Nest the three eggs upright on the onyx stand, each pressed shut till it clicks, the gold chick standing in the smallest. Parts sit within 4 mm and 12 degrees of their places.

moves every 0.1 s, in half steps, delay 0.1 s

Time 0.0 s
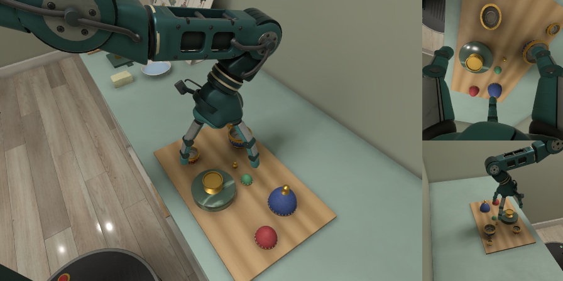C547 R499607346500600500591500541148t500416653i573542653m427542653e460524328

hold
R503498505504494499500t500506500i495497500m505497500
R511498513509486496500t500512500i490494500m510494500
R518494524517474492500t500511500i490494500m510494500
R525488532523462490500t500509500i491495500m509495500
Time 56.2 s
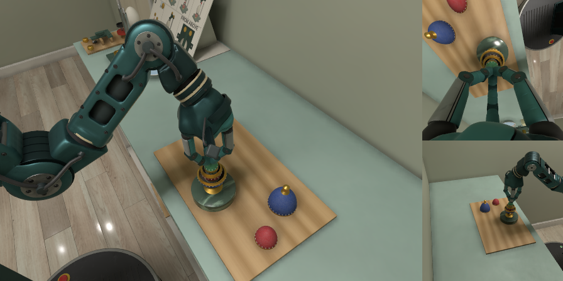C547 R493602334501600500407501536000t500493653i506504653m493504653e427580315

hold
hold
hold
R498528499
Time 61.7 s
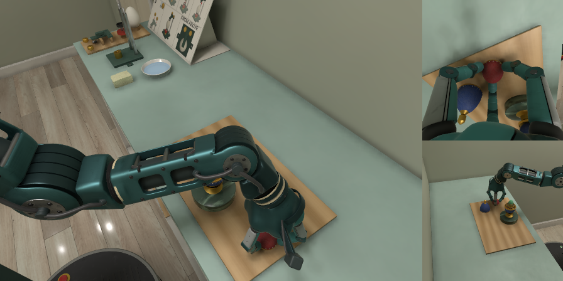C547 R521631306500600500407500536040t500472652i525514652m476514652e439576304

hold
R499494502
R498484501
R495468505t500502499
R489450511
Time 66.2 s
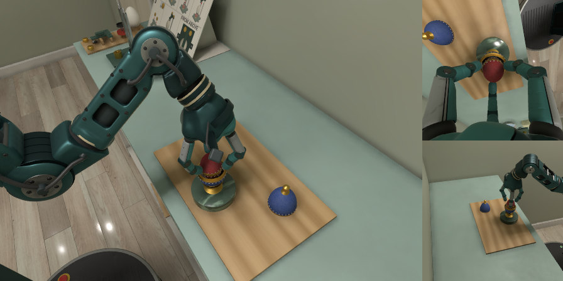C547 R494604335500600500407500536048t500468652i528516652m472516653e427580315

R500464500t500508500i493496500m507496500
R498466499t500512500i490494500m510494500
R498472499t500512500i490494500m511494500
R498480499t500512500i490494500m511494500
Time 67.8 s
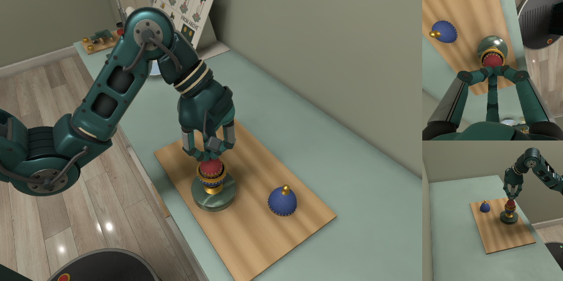C547 R494598335500600500406500535000t500492653i509505653m493504653e429579316

R499520498t500505496i494497496m507496495
R500522500t500506496i493496496m509495495
R500524500i493496496
R498528499
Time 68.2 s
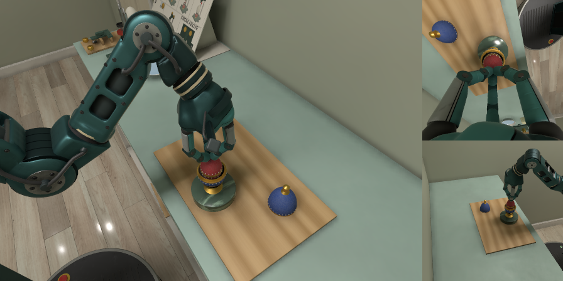C547 R494599335501600500407501536001t500492653i509505652m493504653e429579316

R499530498
R499532498
hold
hold
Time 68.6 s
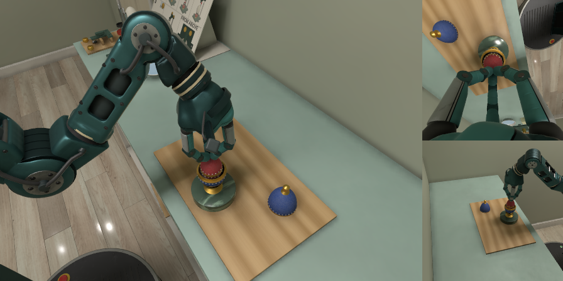C547 R494599335502600500407502536001t500492653i509505652m493504653e429579316

R499528498
R499522498
R500514500
R500508500t500506497
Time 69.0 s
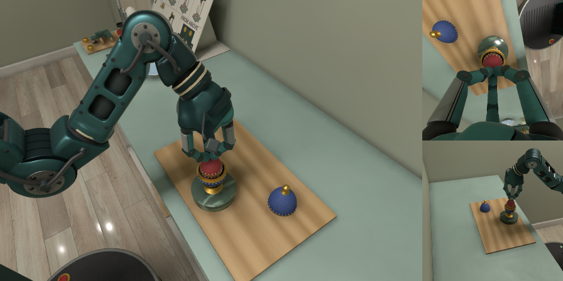C547 R494599335501600500407501536001t500492653i509505652m493504653e429579316

R500504500t500496499i502501499m499500498
R501500498t500480501i518510502m482510501
R501494498t500469501i529517501m470517500
R502486499t500472500i527516501m471517500
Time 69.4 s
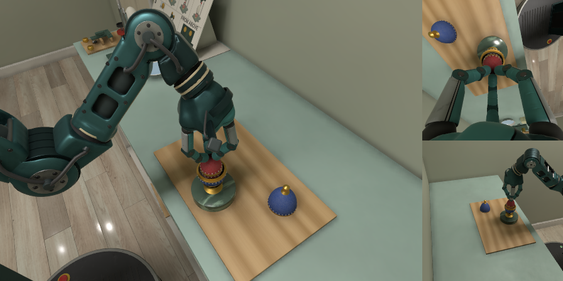C547 R494598334500600500407500536018t500481653i516509652m486508653e429579316

R509482498t500480499m481511499
R520484495
R538494492
R553504489
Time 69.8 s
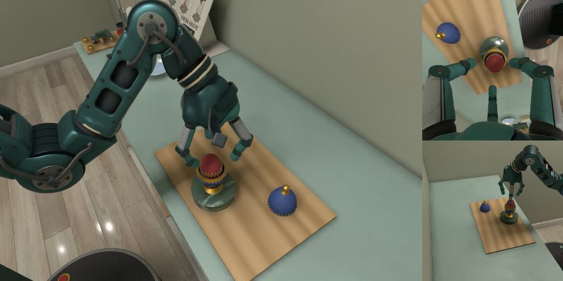C547 R496595334500600500407500536071t500456652i538522653m462522652e432577317

R564516486
R571522484
R571528484
R568530485
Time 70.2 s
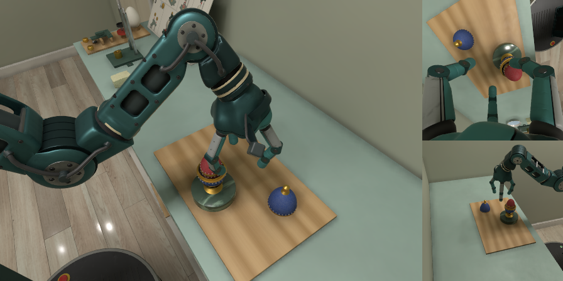C547 R510599331499600500407499536072t500455652i538522653m462522652e439574316

R568534485
R566536485
R562540486
R556540486
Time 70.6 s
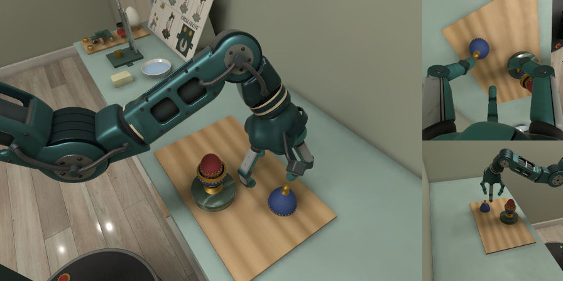C547 R523606328499600500407499536072t500455652i538522653m462522652e446569315

R544540489
R533536492
R519528497
R511520499
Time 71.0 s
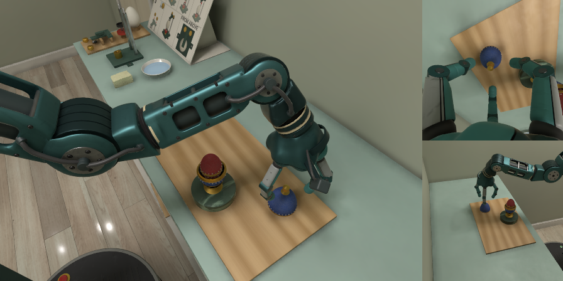C547 R532614325499600500407499536072t500455652i538522653m462522652e452564315

hold
R500504500
hold
hold
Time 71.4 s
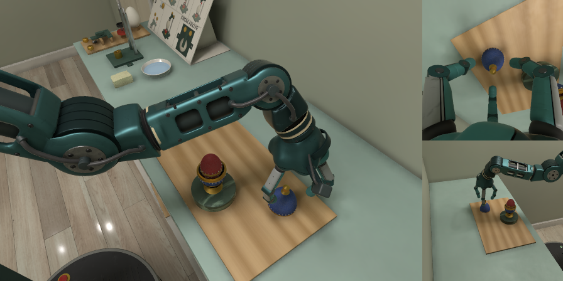C547 R532616325500600500407500536072t500455652i538522653m462522652e453563314

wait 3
R500512500
R500524500
R500542500
R500554500
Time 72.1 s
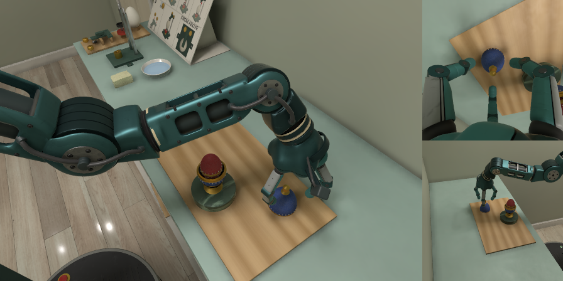C547 R532618325500600500407500536072t500455652i538522653m462522652e453564314

R500554500
R500542500t500503500i497499500m502499500
R500526500t500505500i496497500m504498500
R500516500
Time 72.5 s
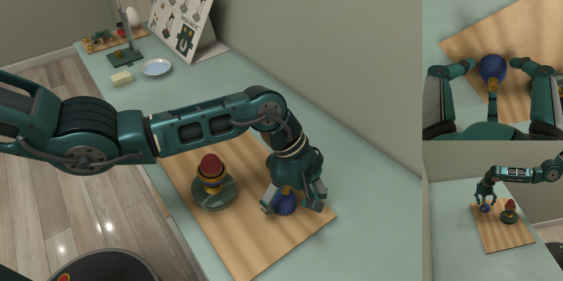C547 R532628325500600500407500536071t500456652i538522653m462522652e453563315

Rt500505500i496498500m504498500
Rt500502500
Rt500502500i497498500m503498500
Rt500503500i497498500m504498500
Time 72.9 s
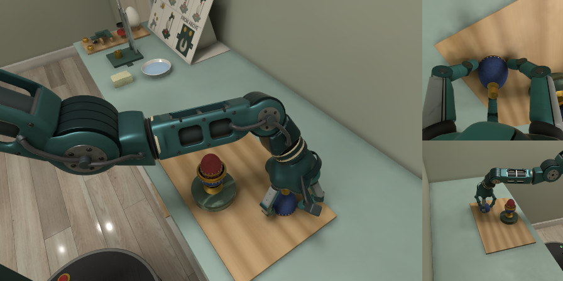C547 R533630325500600500407500536061t500462652i534519653m466520652e453563315

Ri497498499m502499499
Rm502499499
hold
Rm502499500
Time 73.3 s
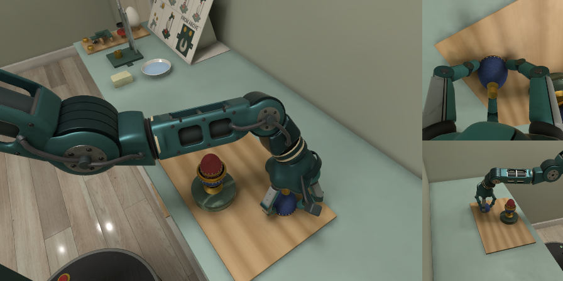C547 R532630325500600500407500536057t500463653i532518652m467519652e453563315

hold
hold
R500494500
R500486500
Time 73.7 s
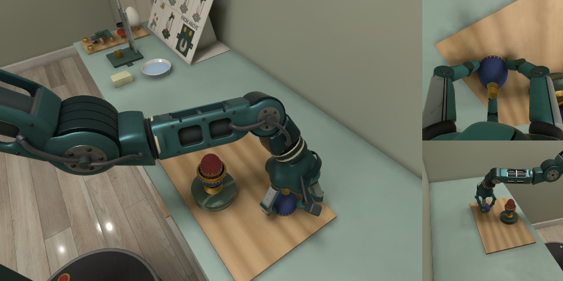C547 R532630325500600500407500536057t500464653i532518652m468519652e453563315

R498470501
R493454502
R482434505
R467424508
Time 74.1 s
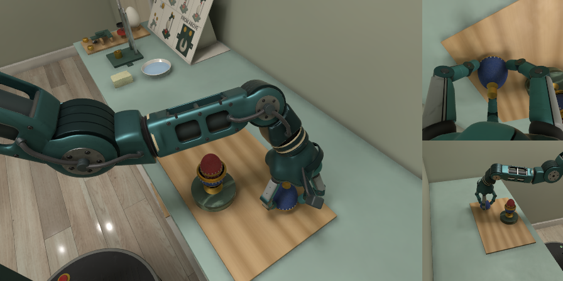C547 R532623326500600500407500536057t500464653i531518652m468519652e452564314

R454418510
R441420511
R434422515
R427430517
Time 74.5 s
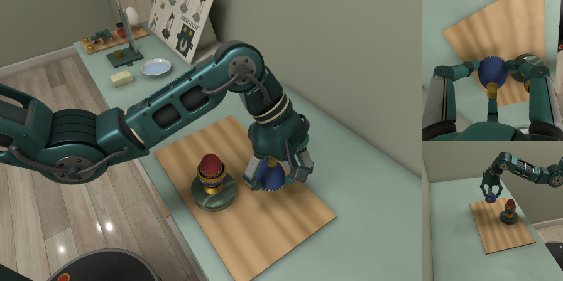C547 R522606328501600500407501536056t500464653i531518652m468519652e446569315

R421438518
R416446519
R416462519t500501499
R421480518
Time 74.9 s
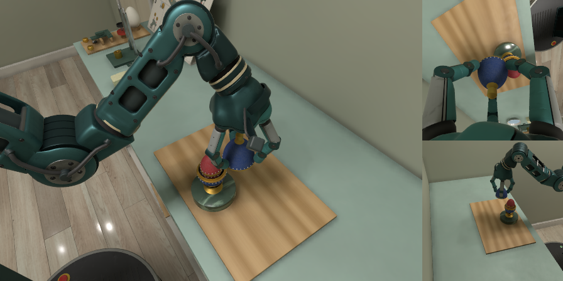C547 R506594332501600500407501535056t500464653i531518652m468519652e439573317

R438506514
R460526510
R480532505
R491526502
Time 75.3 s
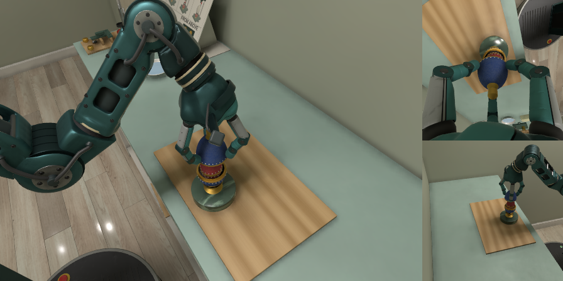C547 R494596335500600500407500535056t500464652i531518652m468519652e431578317

R498514499
R500506500
hold
hold
hold
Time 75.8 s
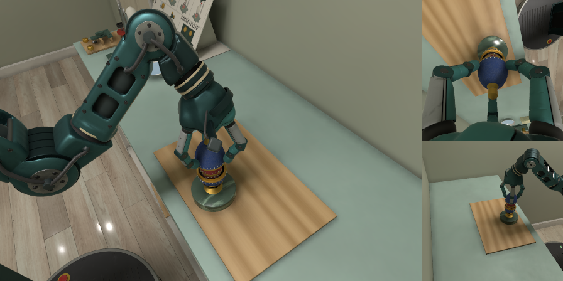C547 R494599335500600500407500536056t500464652i531518652m468519652e429579316

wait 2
R501512498
R501524496i499500500
R501534496i499500500
R501534498i499500500
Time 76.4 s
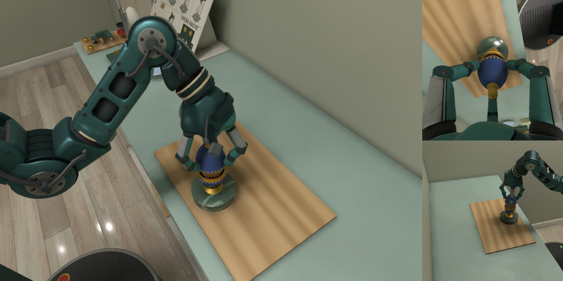C547 R494602334500600500407500536056t500464652i531518652m468518652e428579316

R500526500i498499500
R499514502t500501500i498499500
Ri499500500m501500500
R498502499t500499500i501500500m499500500
